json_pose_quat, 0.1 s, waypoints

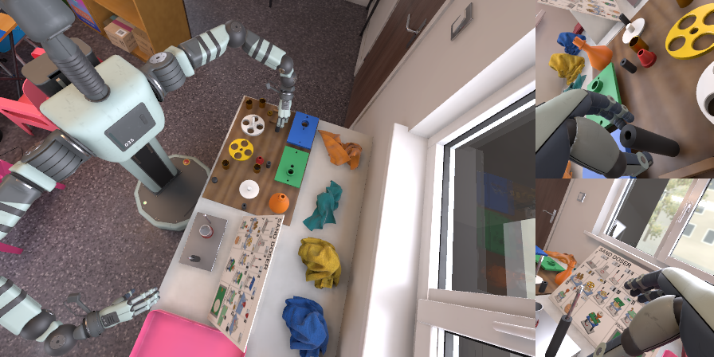R 471 -349 977, 2 67 -75, 66 55 51, 81, tips 13 -10 103, 18 89 104, 3 90 105, -11 90 102. L 386 515 841, -1 0 -100, -61 80 1, 38, tips 12 -14 104, 20 -64 105, 5 -65 105, -8 -34 55. Base. Camera 672 -111 1829, -14 33 -93, 79 60 10
{"right": {"position": [0.471, -0.349, 0.977], "rotation": [0.117, -0.331, -0.874, -0.337], "gripper": 0.081, "thumb": [0.013, -0.010, 0.103], "index": [0.018, 0.089, 0.104], "middle": [0.003, 0.090, 0.105], "ring": [-0.011, 0.090, 0.102]}, "left": {"position": [0.386, 0.515, 0.841], "rotation": [0.004, 0.320, -0.947, -0.004], "gripper": 0.038, "thumb": [0.012, -0.014, 0.104], "index": [0.020, -0.064, 0.105], "middle": [0.005, -0.065, 0.105], "ring": [-0.008, -0.034, 0.055]}, "base": [0.000, 0.000, 0.000]}

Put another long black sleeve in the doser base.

{"right": {"rotation": [0.117, -0.331, -0.873, -0.338]}, "left": {"position": [0.386, 0.515, 0.837], "rotation": [0.008, 0.325, -0.946, -0.002], "gripper": 0.039, "thumb": [0.013, -0.014, 0.104], "index": [0.020, -0.065, 0.105], "ring": [-0.008, -0.034, 0.054]}, "base": [-0.001, 0.000, 0.000]}
